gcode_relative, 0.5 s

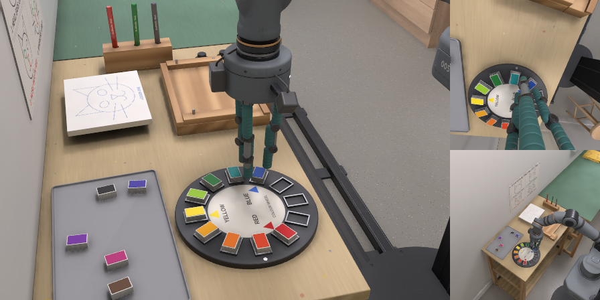R 491 -9 789, 1 2 -100, -56 -83 -2, 34. Camera 690 660 1321, -18 -79 -59, -98 22 0

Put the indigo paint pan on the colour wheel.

G91 G1 X103.0 Y-12.0 Z3.8 A-0.4 B0.4 C-33.8 S33.5
